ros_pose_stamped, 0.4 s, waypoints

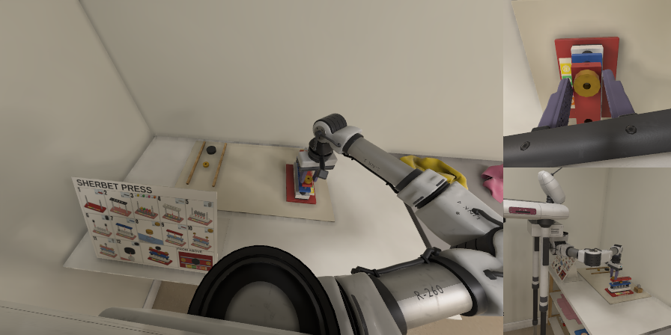R 647 -149 949, 1 0 -100, -20 98 0, 37. Base. Head 7 50. Camera 247 9 1460, 64 8 -77, 12 -99 0
pose: {position: {x: 0.6470, y: -0.1491, z: 0.9490}, orientation: {x: -0.102, y: 0.995, z: -0.002, w: 0.003}}
gripper: {position: 0.0374}
base: {forward: 0.0000, left: 0.0000, turn_left: 0.000}
head: {pan: 0.122, tilt: 0.871}

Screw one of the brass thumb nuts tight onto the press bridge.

pose: {position: {x: 0.6470, y: -0.1491, z: 0.9492}, orientation: {x: -0.101, y: 0.995, z: -0.002, w: 0.003}}
gripper: {position: 0.0004}
base: {forward: -0.0002, left: 0.0001, turn_left: 0.000}
